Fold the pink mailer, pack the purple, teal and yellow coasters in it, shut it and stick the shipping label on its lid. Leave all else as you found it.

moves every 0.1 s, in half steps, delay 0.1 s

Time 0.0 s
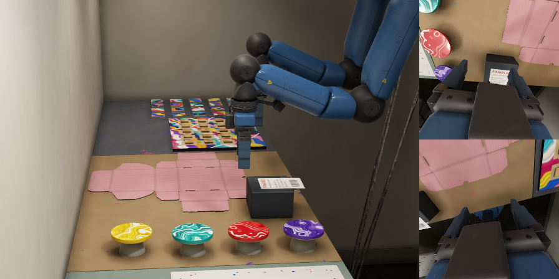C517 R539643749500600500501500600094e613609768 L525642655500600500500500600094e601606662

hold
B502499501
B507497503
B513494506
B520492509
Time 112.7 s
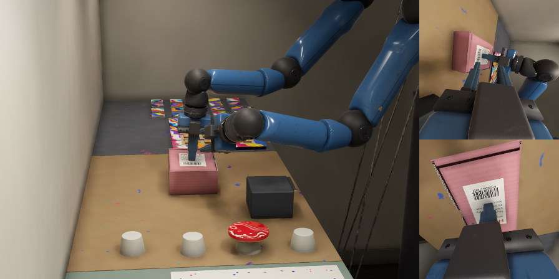C517 R490664720493600499400493493000e561608764 L501637685454545577498413550040e597627675

R499486491 L496496498500500500500
R501484461
R506490440
R505504457
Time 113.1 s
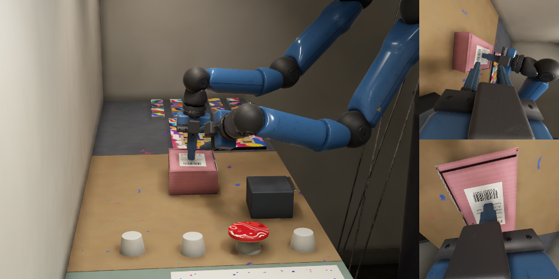C517 R491662713493600499400493493000e560604759 L500637685454545576498413550040e597627675

R503514484
R500520500
R499518502
R498518504
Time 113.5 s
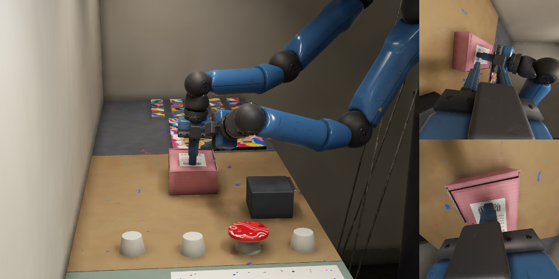C517 R491663711493600499400493493000e560601758 L500636685454545577498413550040e597626675

hold
hold
hold
hold
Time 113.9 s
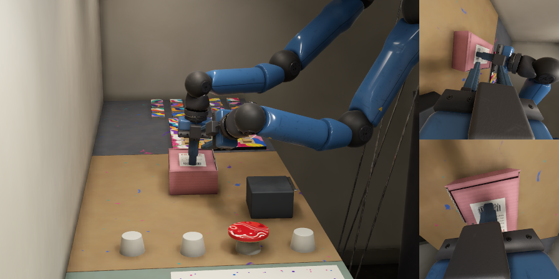C517 R491664711493600499400493493000e560601758 L501636685454545577498413550040e597627675

hold
L496502500
L494504500
hold
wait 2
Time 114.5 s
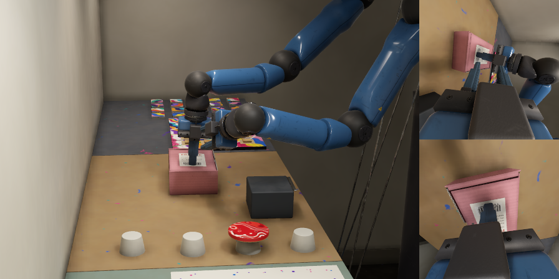C517 R491664711493600499400493493000e559601758 L500637685454545577498413550040e597626675

R498504504
R499486508500502500520
R496458529498514506500
R501434550493526510500
R506432574491536511540
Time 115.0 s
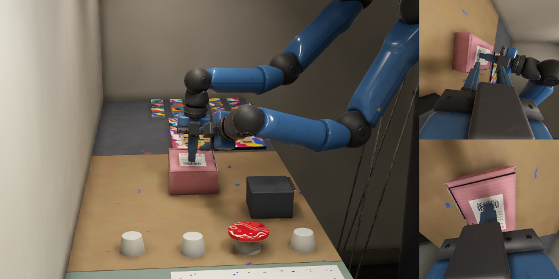C517 R490658715490600499400490501003e563608763 L499637685454545577498413550040e597626675

R509444597490544513500
R510456615489550515535
R511464622489554517500
R512466620489552517500
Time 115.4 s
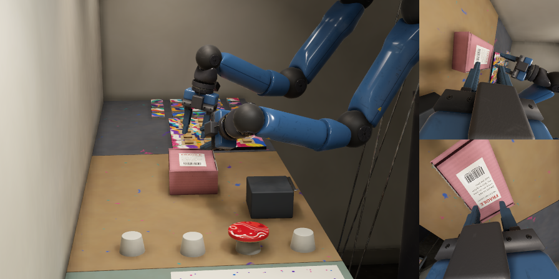C517 R493645740476597495410480540059e571622776 L500637685454545577498413550040e597626675

R513468614489550515500
R511472598493540512500
R509478576495524507500
R507486551498512504500
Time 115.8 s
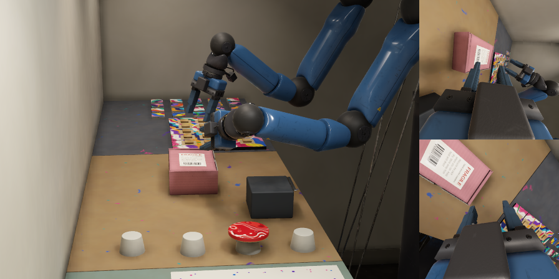C517 R495639761466594497428476565059e577628786 L500637685454545577498413550040e597626675

L498500499
R500498504
hold
hold
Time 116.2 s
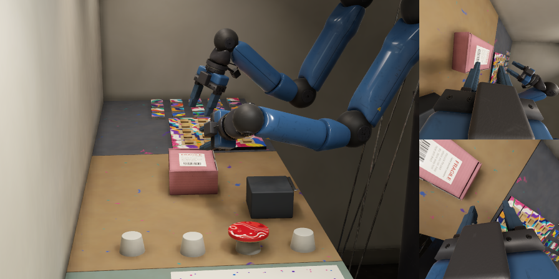C517 R495638763466594498429476566059e577629787 L500637685454545577498413550040e597626675

R500500500
hold
hold
hold
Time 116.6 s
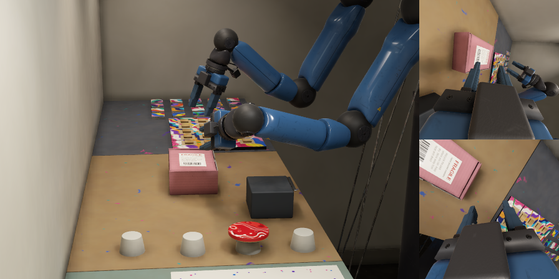C517 R495638764466594498429475566059e577629787 L500637685454545577498413550040e597626675

hold
hold
hold
hold
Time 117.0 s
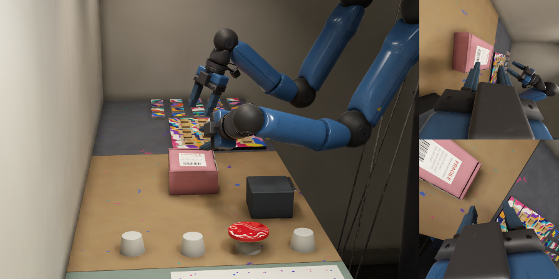C517 R495638763466594498429475566059e577629787 L500637685454545577498413550040e597626675

done
